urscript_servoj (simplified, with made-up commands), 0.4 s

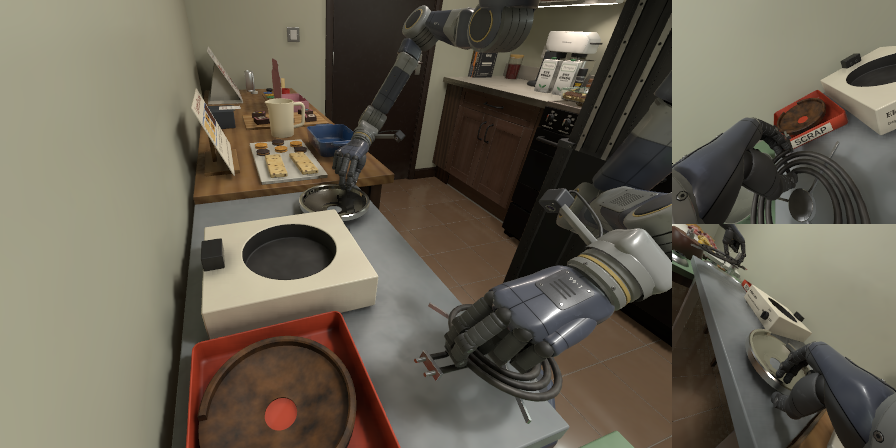R joints 87 85 -144 92 25 34 32, 382 -301 32, 30 30 -91, 64 64 42, 20, tips 15 29 125, 23 65 126, 6 64 126, -10 40 66, -21 40 59. L joints 91 -13 -53 117 30 -68 -36, 447 284 97, 33 -14 -93, -94 -8 -32, 32, tips 15 -24 124, 23 -71 125, 6 -71 125, -10 -43 56, -22 -42 51. Torso joints 645. Base. Camera 684 459 417, -28 -80 -53, -95 32 2
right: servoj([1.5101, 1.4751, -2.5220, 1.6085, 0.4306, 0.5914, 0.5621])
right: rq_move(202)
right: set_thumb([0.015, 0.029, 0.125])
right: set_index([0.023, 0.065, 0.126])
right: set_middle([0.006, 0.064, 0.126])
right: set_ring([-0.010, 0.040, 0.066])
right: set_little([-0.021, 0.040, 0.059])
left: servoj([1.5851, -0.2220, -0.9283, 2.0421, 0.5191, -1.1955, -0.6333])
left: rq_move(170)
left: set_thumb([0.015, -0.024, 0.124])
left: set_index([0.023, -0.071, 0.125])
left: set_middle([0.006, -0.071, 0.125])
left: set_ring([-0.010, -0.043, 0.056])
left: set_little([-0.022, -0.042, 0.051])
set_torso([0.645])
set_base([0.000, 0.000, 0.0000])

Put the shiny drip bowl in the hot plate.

right: servoj([1.5093, 1.4762, -2.5215, 1.6096, 0.4313, 0.5907, 0.5629])
right: rq_move(242)
right: set_thumb([0.015, 0.038, 0.125])
right: set_index([0.024, 0.055, 0.126])
right: set_middle([0.006, 0.055, 0.126])
left: servoj([1.5852, -0.2187, -0.9312, 2.0437, 0.5162, -1.1988, -0.6266])
left: rq_move(210)
left: set_thumb([0.018, -0.055, 0.112])
left: set_index([0.022, -0.055, 0.121])
left: set_middle([0.006, -0.057, 0.121])
left: set_ring([-0.010, -0.042, 0.056])
left: set_little([-0.021, -0.042, 0.051])
set_base([0.000, 0.000, -0.0001])
